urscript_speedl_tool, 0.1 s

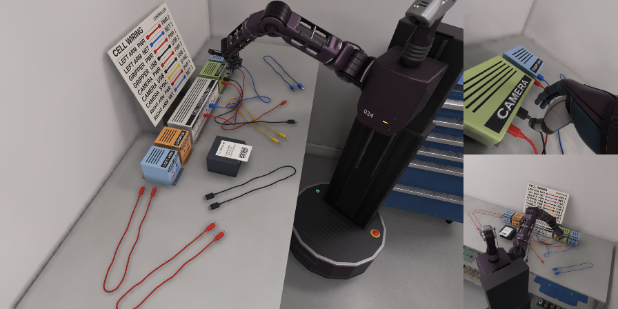R -8 743 1211, -10 99 4, 34 0 94, 26, tips 13 20 105, 20 58 106, 5 59 105, -8 34 55, -18 33 49. Base. Camera 831, 0 73 68, 100 0 0

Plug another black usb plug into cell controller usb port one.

speedl(in_tool([-0.092, -0.041, -0.019, -0.12, 0.04, 0.85]), a=5)
rq_move(159)
set_thumb([0.000, 0.000, 0.000])
set_index([0.000, 0.000, 0.000])
set_middle([0.000, 0.000, 0.000])
set_ring([0.000, 0.000, 0.000])
set_little([0.000, 0.000, 0.000])
set_base([0.000, 0.000, 0.00])
